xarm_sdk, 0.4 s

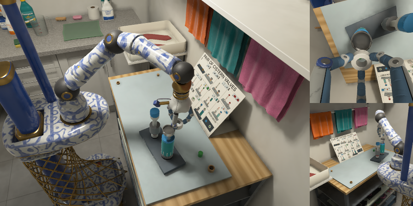R 481 -328 1117, 0 -1 -100, 66 75 -1, 40, tips 0 -28 146, 24 14 146, -24 14 146. Base. Camera 195 -873 1815, 23 68 -70, 95 -32 0
arm.set_servo_cartesian([480.9, -327.8, 1116.8, -179.5, 0.1, 138.6])
arm.set_gripper_position(237)
arm.move_thumb(0.0, -27.7, 146.3)
arm.move_index(24.0, 13.9, 146.1)
arm.move_middle(-24.2, 13.8, 146.5)
base.move(0.0, 0.0, 0.0)

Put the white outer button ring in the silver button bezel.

arm.set_servo_cartesian([469.9, -325.4, 1115.1, -179.5, 0.2, 138.6])
arm.set_gripper_position(147)
arm.move_thumb(0.0, -15.2, 141.9)
arm.move_index(7.9, 5.9, 139.1)
arm.move_middle(-7.2, 4.2, 139.0)
base.move(0.0, -0.1, 0.0)
